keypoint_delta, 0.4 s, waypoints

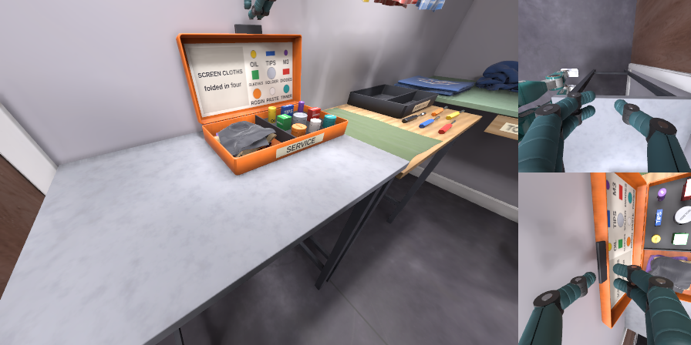R -16 -58 561, -27 87 41, 48 49 -73, 24, tips 0 -21 145, 12 20 146, -12 20 146. L -346 107 58, 0 100 0, -52 0 85, 26, tips 0 22 146, 12 -21 147, -12 -21 147. Base. Head -32 38. Camera 234, 0 62 79, 100 0 0

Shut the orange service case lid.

R492509516496496506500501500t500500500i500500500m500500500 L500500500502500497497500504t500500500i500500500m500500500 B500500500
